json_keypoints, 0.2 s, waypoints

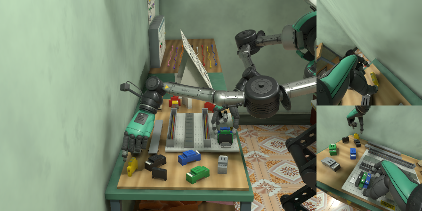R 415 28 62, 1 38 -92, 100 0 1, 32, tips 15 15 124, 15 78 125, 7 45 63, -10 42 56, -22 42 51. L 727 227 90, 20 -6 -98, -29 -96 0, 43, tips 15 -7 124, 15 -87 126, 6 -43 75, -10 -40 66, -22 -39 60. Base. Camera 529 1253 664, 9 -92 -38, -100 -8 -5
{"right": {"points": [413.7, -18.2, 172.7, 389.0, 27.9, 61.7, 440.6, 27.9, 62.2], "thumb": [14.8, 14.6, 124.3], "index": [14.9, 77.7, 125.1], "middle": [6.5, 44.8, 63.0], "ring": [-10.0, 42.2, 56.2], "little": [-22.0, 42.2, 50.9]}, "left": {"points": [702.7, 234.8, 206.9, 717.9, 196.9, 89.7, 736.1, 257.6, 89.6], "thumb": [15.4, -6.5, 124.0], "index": [15.4, -86.6, 125.6], "middle": [6.2, -43.2, 74.5], "ring": [-10.0, -40.1, 66.0], "little": [-21.5, -39.2, 59.7]}, "base": [0.0, 0.0, 0.000]}

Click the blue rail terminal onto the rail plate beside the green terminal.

{"right": {"points": [413.9, -18.2, 169.3, 395.8, 27.9, 58.3, 434.2, 27.9, 58.7], "thumb": [15.3, 14.6, 124.3], "index": [14.9, 78.2, 125.6], "middle": [6.5, 44.8, 62.9], "ring": [-9.5, 40.9, 57.3], "little": [-21.7, 42.2, 50.8]}, "left": {"points": [702.2, 234.0, 207.6, 717.4, 196.3, 90.3, 735.5, 256.6, 90.2], "thumb": [15.3, -6.3, 124.0], "index": [15.5, -86.1, 125.8], "middle": [6.2, -43.2, 74.6], "ring": [-10.0, -40.1, 66.3], "little": [-21.0, -39.3, 60.0]}}
